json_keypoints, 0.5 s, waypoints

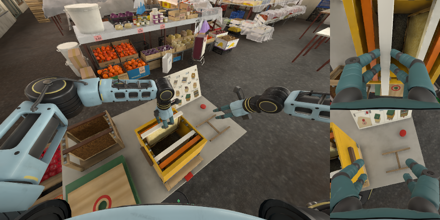R 491 -312 1078, 48 18 -86, 34 -94 0, 84, tips 19 -50 131, 19 50 131, -19 50 131, -19 -50 131. L 450 4 1034, 0 1 -100, -81 -58 0, 15, tips 19 16 130, 19 -15 130, -19 -15 130, -19 16 130. Base. Head 0 50. Camera 131 -2 1520, 64 0 -77, 0 -100 0
{"right": {"points": [432.6, -332.7, 1180.5, 472.6, -262.6, 1077.5, 508.5, -360.6, 1077.6], "thumb": [18.8, -50.4, 130.8], "index": [18.6, 50.2, 131.2], "middle": [-18.6, 50.3, 131.2], "ring": [-18.6, -50.4, 131.3]}, "left": {"points": [450.8, 3.4, 1154.2, 436.4, -6.0, 1034.2, 464.5, 14.1, 1034.2], "thumb": [18.9, 16.0, 129.5], "index": [18.6, -14.8, 129.9], "middle": [-18.6, -14.6, 129.6], "ring": [-18.6, 16.2, 130.2]}, "base": [0.0, 0.0, 0.000], "head": [0.000, 0.873]}

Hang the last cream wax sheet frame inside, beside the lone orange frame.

{"right": {"points": [432.6, -332.6, 1180.6, 472.4, -262.5, 1077.5, 508.5, -360.7, 1077.7], "thumb": [18.8, -50.6, 130.8], "index": [18.6, 50.5, 131.1], "middle": [-18.6, 50.9, 130.5], "ring": [-18.6, -51.1, 131.1]}, "left": {"points": [450.0, 3.6, 1102.8, 441.9, -1.9, 982.8, 458.3, 9.8, 982.9], "thumb": [18.8, -13.1, 112.5], "index": [18.6, 29.1, 93.0], "middle": [-18.6, 28.3, 93.7], "ring": [-18.6, -28.8, 95.2]}, "base": [0.1, -0.1, 0.000]}
